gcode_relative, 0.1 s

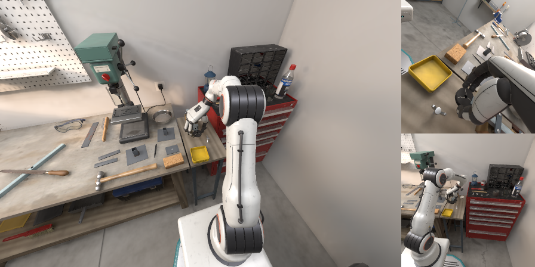R 600 -32 82, 1 0 -100, -15 99 0, 48, tips 22 31 177, 34 100 178, 9 100 178, -14 58 85, -30 57 77. Base. Head -18 45. Camera 19 131 684, 67 -21 -71, -30 -95 0

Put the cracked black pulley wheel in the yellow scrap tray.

G91 G1 X-9.1 Y0.9 Z-0.4 A0.0 B0.1 C-3.0 S33.1
M100 (ring) -0.4 0.3 -1.9
M100 (little) -0.2 0.6 -1.7
